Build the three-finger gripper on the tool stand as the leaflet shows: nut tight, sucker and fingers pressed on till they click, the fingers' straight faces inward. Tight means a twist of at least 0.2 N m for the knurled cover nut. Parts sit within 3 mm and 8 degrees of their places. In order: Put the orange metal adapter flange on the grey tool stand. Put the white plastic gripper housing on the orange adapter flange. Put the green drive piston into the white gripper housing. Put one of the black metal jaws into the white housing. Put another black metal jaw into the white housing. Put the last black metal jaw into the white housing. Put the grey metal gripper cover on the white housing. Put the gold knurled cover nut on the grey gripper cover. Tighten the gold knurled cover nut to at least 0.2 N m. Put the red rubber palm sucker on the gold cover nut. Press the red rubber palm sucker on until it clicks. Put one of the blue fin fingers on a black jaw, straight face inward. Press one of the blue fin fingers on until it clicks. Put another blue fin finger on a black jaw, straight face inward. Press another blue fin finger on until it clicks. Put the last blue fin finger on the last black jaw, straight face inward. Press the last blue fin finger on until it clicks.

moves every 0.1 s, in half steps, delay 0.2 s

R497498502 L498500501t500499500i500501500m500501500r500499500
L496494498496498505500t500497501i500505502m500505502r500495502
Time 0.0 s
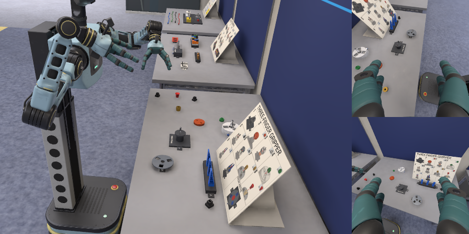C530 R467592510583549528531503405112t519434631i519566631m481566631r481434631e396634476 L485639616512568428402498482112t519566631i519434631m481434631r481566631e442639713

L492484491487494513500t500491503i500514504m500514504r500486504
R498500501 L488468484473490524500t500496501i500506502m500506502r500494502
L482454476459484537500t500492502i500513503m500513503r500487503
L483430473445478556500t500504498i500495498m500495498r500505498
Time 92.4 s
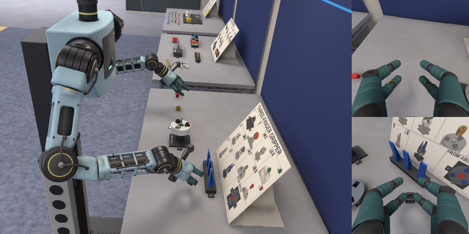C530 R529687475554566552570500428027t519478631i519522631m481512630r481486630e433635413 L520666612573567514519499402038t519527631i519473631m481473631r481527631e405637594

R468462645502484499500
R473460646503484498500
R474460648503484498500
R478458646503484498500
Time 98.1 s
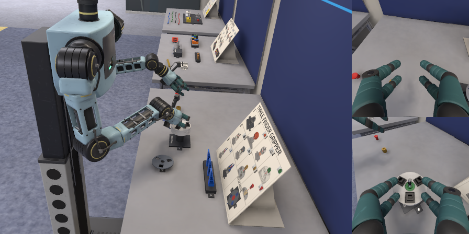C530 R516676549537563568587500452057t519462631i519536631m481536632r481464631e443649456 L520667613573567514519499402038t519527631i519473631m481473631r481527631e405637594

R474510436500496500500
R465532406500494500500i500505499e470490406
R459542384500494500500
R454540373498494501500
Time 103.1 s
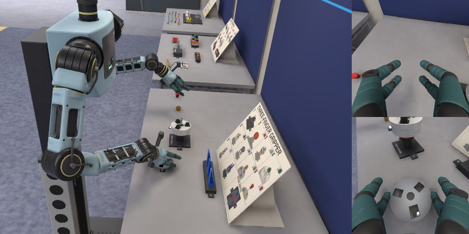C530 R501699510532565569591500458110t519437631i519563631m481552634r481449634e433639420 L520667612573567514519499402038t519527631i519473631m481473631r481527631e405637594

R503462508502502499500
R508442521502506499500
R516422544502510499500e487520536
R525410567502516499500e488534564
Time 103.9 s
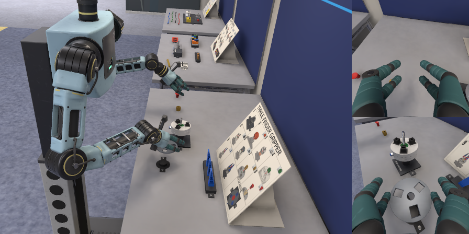C530 R505683520537564567587500451110t519437631i519563631m481552634r481449634e433643427 L520666612573567514519499402038t519527631i519473631m481473631r481527631e405637594

R543416603503524498500
R540434605502524499500
R534458599498520501500e530496623
R527482589495516503500e539490596
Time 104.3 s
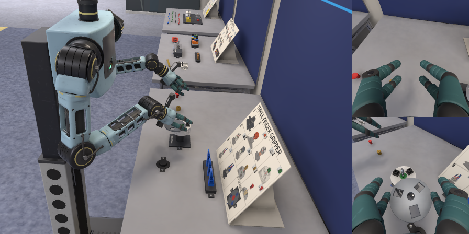C530 R513667537548562563579500439110t519437631i519563631m481552634r481449634e435649449 L520667613573567514519499402038t519527631i519473631m481473631r481527631e405637594

R520506566494512506500e545490557
R512524542e536494527
R504530518e520498509
R499526506e506500501
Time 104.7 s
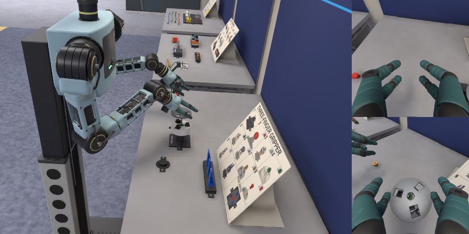C530 R519662553553564556573500431110t519437631i519563631m481552634r481449634e441648467 L520667613573567514519499402038t519527631i519473631m481473631r481527631e405637593

R497516499500500500500e501500497
R497510499
R497504499
hold
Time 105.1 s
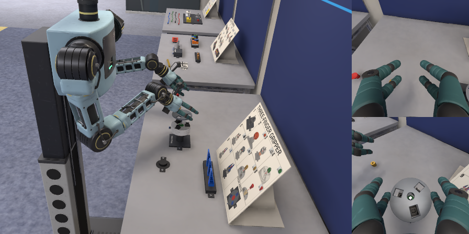C530 R520667556553565555572500430110t519437631i519563631m481552634r481449634e443648468 L520667613573567514519499402038t519527631i519473631m481473631r481527631e405637593

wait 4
R498498497
hold
hold
R498502497
R498506497
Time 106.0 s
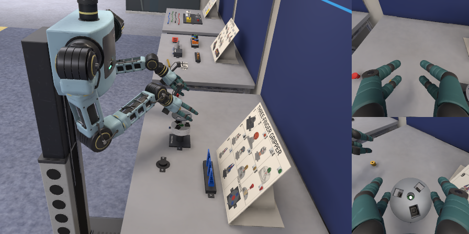C530 R520667556553565554572500430110t519437631i519563631m481552634r481449634e443648468 L520667613573567514519499402038t519527631i519473631m481473631r481527631e405637593

R498512497
R498518497499498498500
R498524497
R498528497
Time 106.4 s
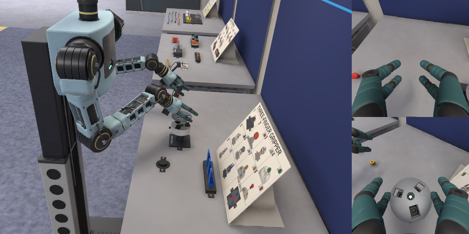C530 R520669555553565554572500430110t519437631i519563631m481552634r481449634e443648467 L520667613573567514519499402038t519527631i519473631m481473631r481527631e405637593

R498526497
R498522497
R497514499
R499508498
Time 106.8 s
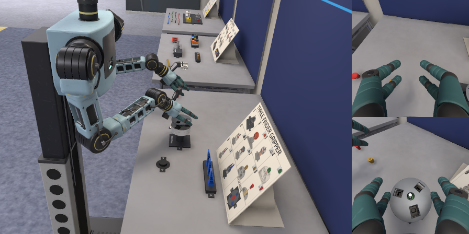C530 R520674555553565555572499431110t519437631i519563631m481552634r481449634e442648467 L520667613573567514519499402038t519527631i519473631m481473631r481527631e405637593

R499504498
hold
hold
hold
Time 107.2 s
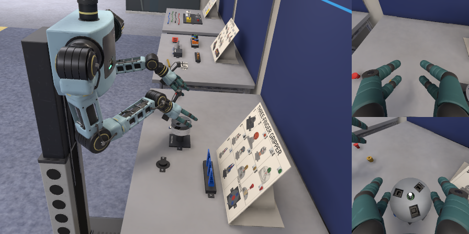C530 R520675555553565555572499431110t519437631i519563631m481552634r481449634e442648466 L520667613573567514519499402038t519527631i519473631m481473631r481527631e405637593

hold
R497502499503500501500
R497506499
R497512499
R497512499
R499512498
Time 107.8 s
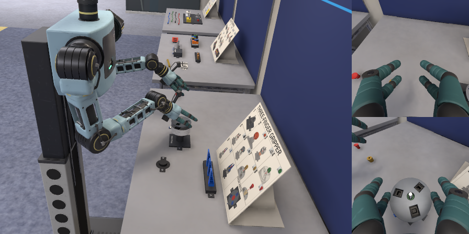C530 R520676556553565555572500431110t519437631i519563631m481552634r481449634e442648466 L520667613573567514519499402038t519527631i519473631m481473631r481527631e405637593

R499512498
R499514498
R498512497
R498508497
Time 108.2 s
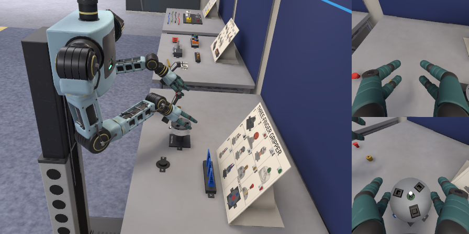C530 R520679556553564555572500431110t519437631i519563631m481552634r481449634e442648466 L520667613573567514519499402038t519527631i519473631m481473631r481527631e405637593

hold
hold
Rm500504500r500495500
Rm500503500r500497500
Rm500502501r500498501
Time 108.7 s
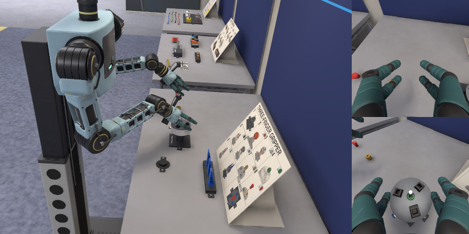C530 R520680556553564555572500431110t519437631i519563631m481552634r481449634e442648466 L520667613573567514519499402038t519527631i519473631m481473631r481527631e405637593

Rm500502500r500498500
Rm500507498r500492498
hold
hold
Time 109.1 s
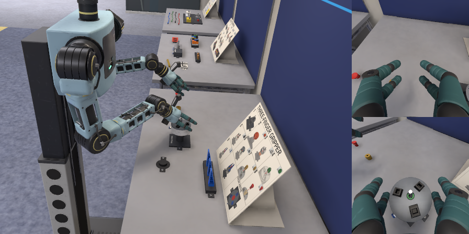C530 R519680555553565555572500431110t519437631i519563631m481555635r481446634e442648466 L520667613573567514519499402038t519527631i519473631m481473631r481527631e405637593

Rm500502498r500497498
hold
hold
R499488498t500512500i500488500m500492499r500509499 L498504504
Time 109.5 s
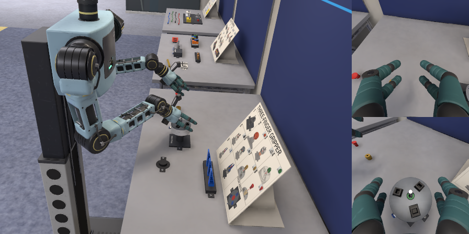C530 R519680555553565555572500431110t519437631i519563631m481561632r481439632e442648466 L520667613573567514519499402038t519527631i519473631m481473631r481527631e405637593

R499478498m500490499r500511499 L496514512
R497462492t500511500i500488500m500489500r500511500 L495530526
R500452481498498501500t500510500i500489500m500489500r500511500e507502489 L493544542501498502500
R503446456497498502500t500511500i500489500m500488500r500512500e511504469 L494558558
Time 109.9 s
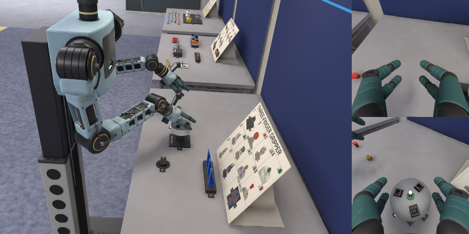C530 R520678555553564555572500431090t519447631i519554631m481554631r481447631e442648466 L520668614573567514519499402038t519527631i519473631m481473631r481527631e404637594

R508446426494498506500t500511500i500489500m500489500r500512500 L492566566499496503500
R519446398493504507500t500511500i500489500m500489500r500511500 L491562569
R532446381494516509500t500511500i500489500m500489500r500512500 L491552562501496502500
R544448374493530507500t500512500i500488500m500489500r500512500 L493548545
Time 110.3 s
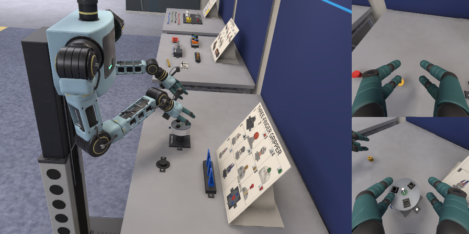C530 R520669547551567554573500431067t519459631i519542631m481542631r481459631e443649462 L519678624572568514520499402038t519527631i519473631m481473631r481527631e405636597

R552450371494542506500t500512500i500488500m500488500r500512500e501500483 L493546526501498502500
R556452371494550506500t500508500i500488500m500488500r500511500e504500491 L495538510
R558454370496552505500t500506500i500494500m500494500r500505500e510500496 L497526502
R558454370498552504500i500494500m500494500r500505500e516500499 L499514498
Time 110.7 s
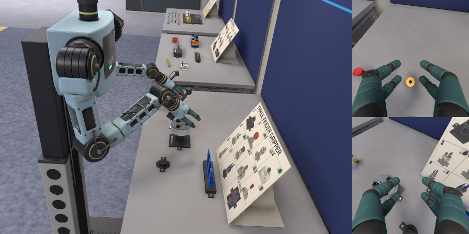C530 R528661527556571543560501420040t519473632i519529631m481529632r481472631e443649456 L518687631572568515522499402038t519527631i519473631m481473631r481527631e407635601

R557454368498550504500t500506498i500493498m500493498r500507498e521498499 L499506498
R553452370499548503500t500502499i500498499m500498499r500501499e526496500 L499502498
R553454373498546501500i500499500m500499500r500501500e531494500
R547456383498542501500t500498501e533496500
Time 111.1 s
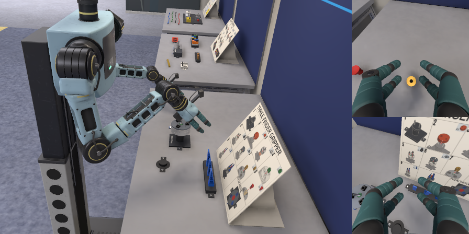C530 R538653505564573525535501406027t519479631i519521631m481521631r481479631e445649455 L518690632571568516522500402038t519527631i519473631m481473631r481527631e407636601

R541462396497540499500e533494500
R533468413499534498500
R528474431499528498500
R518482449500520500500
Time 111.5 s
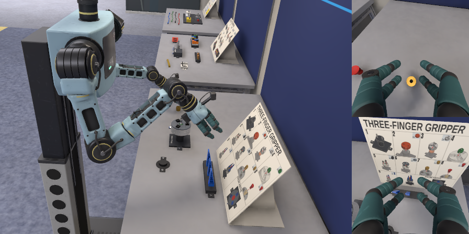C530 R546646486567573509512501401028t519478631i519522631m481522631r481478631e450648455 L518690632571568516522500402038t519527631i519473631m481473631r481527631e408636601

R512488467500512500500
R504492481
hold
R498498497499502498500
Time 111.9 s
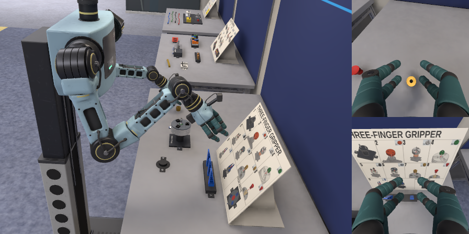C530 R550644477568573502502501400028t519478631i519522631m481522631r481478631e454647455 L518690632571568516522500402038t519527631i519473631m481473631r481527631e408636601

hold
hold
hold
hold
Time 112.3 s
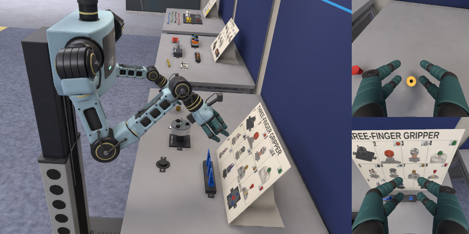C530 R550643477568573501500501400028t519478631i519522631m481522631r481478631e454647455 L518690632571568516522500402038t519527631i519473631m481473631r481527631e407636601

hold
L497496495
hold
hold
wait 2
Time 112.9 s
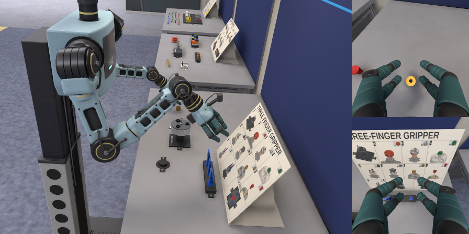C530 R550643477568573501500501400028t519478631i519522631m481522631r481478631e454647455 L518690631571568516522500402038t519527631i519473631m481473631r481527631e407636600

L499502498
L499508498500502500500
L498518497502506499500
L497528495502508499500
L497536495502508499500
L497536495500508500500
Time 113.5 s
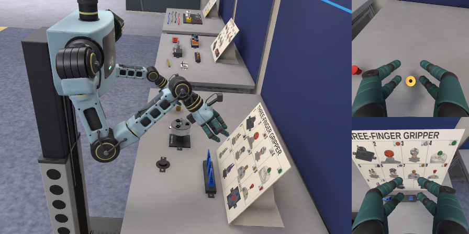C530 R550643477568573501500501400028t519478631i519522631m481522631r481478631e454647455 L518691631572568515521500402038t519527631i519473631m481473631r481527631e408636601

L498532497
L496526498
L496518498
L496510498
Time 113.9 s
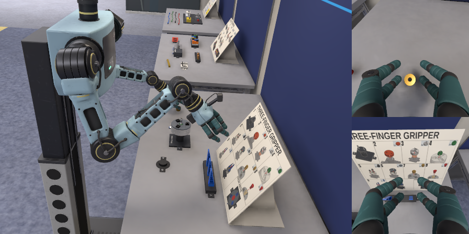C530 R550643477568573501500501400028t519478631i519522631m481522631r481478631e454647455 L518697631572568512516500401038t519527631i519473631m481473631r481527631e409635603

hold
hold
L499500498
hold
